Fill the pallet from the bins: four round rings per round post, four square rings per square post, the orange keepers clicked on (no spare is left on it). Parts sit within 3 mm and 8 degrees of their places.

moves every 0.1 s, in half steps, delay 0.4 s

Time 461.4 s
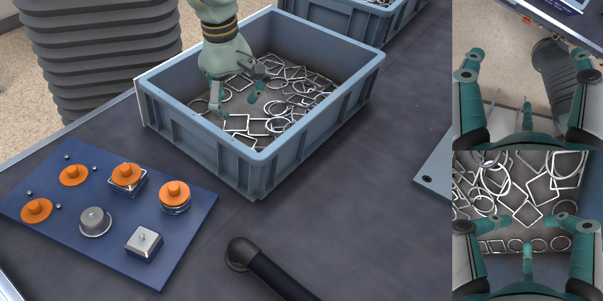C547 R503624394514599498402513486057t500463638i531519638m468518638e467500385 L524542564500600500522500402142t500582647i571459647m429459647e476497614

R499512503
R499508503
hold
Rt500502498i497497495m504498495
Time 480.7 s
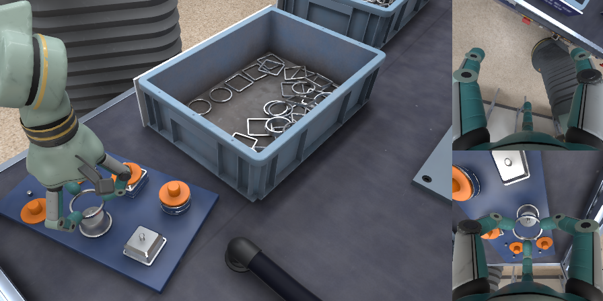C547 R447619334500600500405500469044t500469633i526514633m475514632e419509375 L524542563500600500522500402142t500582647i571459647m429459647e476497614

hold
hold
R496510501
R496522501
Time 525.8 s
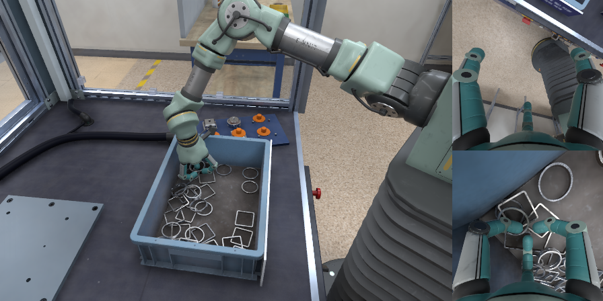C541 R478667421513598514530509405019t500483632i515509632m485509632e510551427 L574579256500600500427500568142t500582647i571459647m429459647e642534242

Rt500504500i496498500m504497500
Rt500504500i496498500m504497500
Rt500504500i496498500m504498500
Rt500500499i496497500m499500500
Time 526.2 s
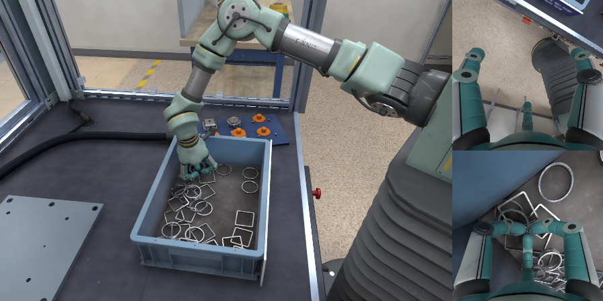C541 R478667421513598514530509405009t500488632i512507632m489506632e509551427 L574579256500600500427500568142t500582647i571459647m429459647e642534242

Rt500502498i498498498m503498497
Rt500506495i493495493m508495493
Rt500510493i490493490m513493490
R502494499t500511492i490492490m512492489
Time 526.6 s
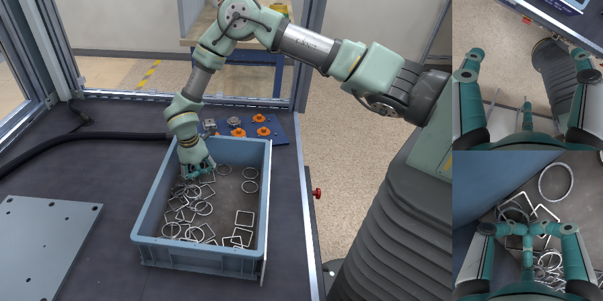C541 R478667421513598514530509405003t500491633i508505633m492505634e510551427 L574579256500600500427500568142t500582647i571459647m429459647e642534242

R505490497i490493492m512491490
R511482482499500504500
R519476466498500506500
R524478448498500506500i490495491
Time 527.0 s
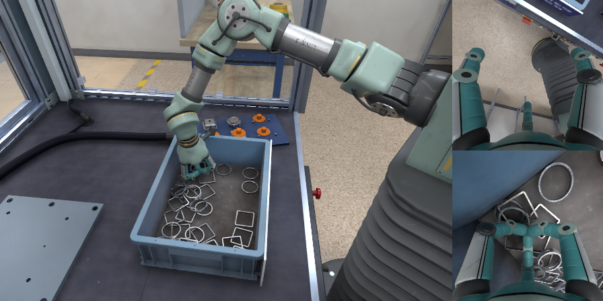C541 R478667421513598514530509405000t500491633i505503631m493506632e509551427 L574579256500600500427500568142t500582647i571459647m429459647e642534242

R529488439498500506500
R528500441498500506500e490488460
R526506449498500506500e489494462
R522510458498500506500e488500466
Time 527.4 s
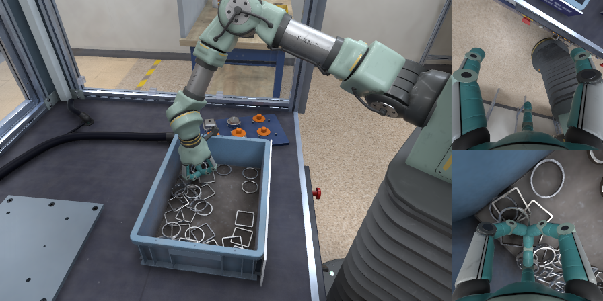C541 R480664416510599513530509405000t500491633i505503631m493505632e510546424 L574579256500600500427500568142t500582647i571459647m429459647e642534242

R518510465498500506500t500508494i492496493m510492492
R513508476t500503498i497498498m503497498
Rt500499500i501500500m499500500
Rt500498500i502501500m498501500
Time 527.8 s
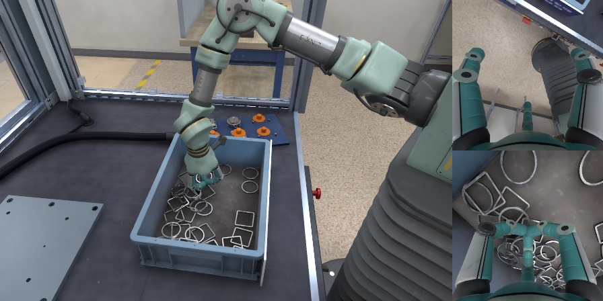C541 R484665406506599512530510405000t500491633i505503631m493505632e508544417 L574579256500600500427500568142t500582647i571459647m429459647e642534242

Rt500496500i503502500m497502500
Rt500495500i506503500m496503500
Rt500495500i506504501m495502500
R504496501i505503501
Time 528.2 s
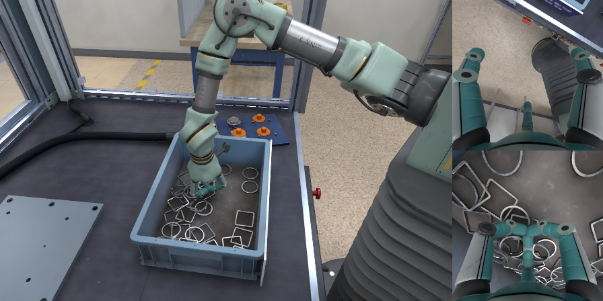C541 R486667402505599512529510405002t500490633i506503631m492505633e507544414 L574579256500600500427500568142t500582647i571459647m429459647e642534242

Ri503502501
Rm498501501
R502494501m498501501
R502478501
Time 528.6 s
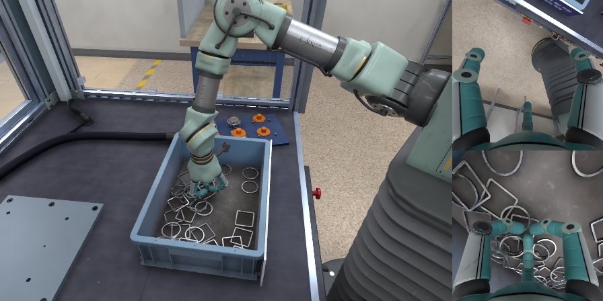C541 R486666403505599512529510405013t500484633i512507632m487508632e507544414 L574579256500600500427500568142t500582647i571459647m429459647e642534242

R501464502500498500500m499500500
R503460505498490499500m500499500
R502470507498480499500t500496500i504502501m497501500
R502482509496468499500t500487501i511507500m490506500
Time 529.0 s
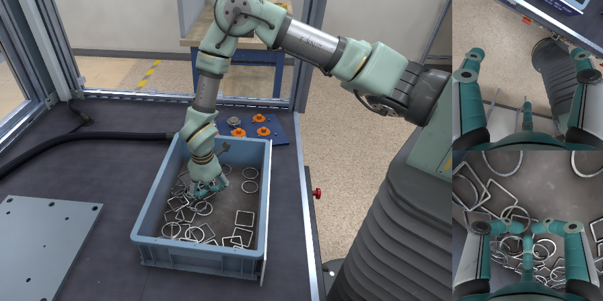C541 R485665403505599512529510405016t500484633i513508632m485509633e508543414 L574579256500600500427500568142t500582647i571459647m429459647e642534242

R502488507496460499500t500485500i514508500m487508500
R502490509494458500500
R502490509496456501500
R500490508494456500500t500498500
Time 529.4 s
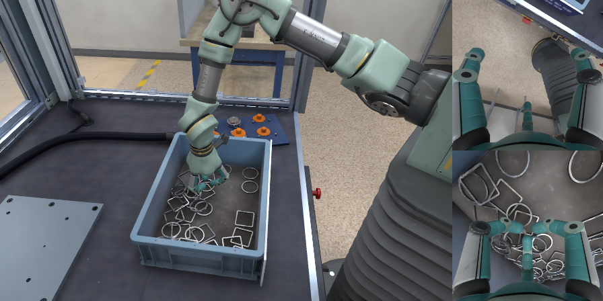C541 R485660404504599510543508410030t500476634i519511633m480511633e510539418 L574579256500600500427500568142t500582647i571459647m429459647e642534242

R500490508496456499500t500499500
R501492511494458498500
R499492510496458501500
R499492510494456500500
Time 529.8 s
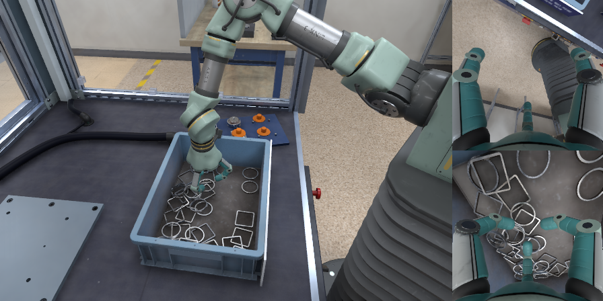C541 R485659405501600508564505423048t500468633i527516633m472516633e512539423 L574579256500600500427500568142t500582647i571459647m429459647e642534242

R500492508494456500500
R501492511494456498500
R501492511496458499500
R501492511496460499500
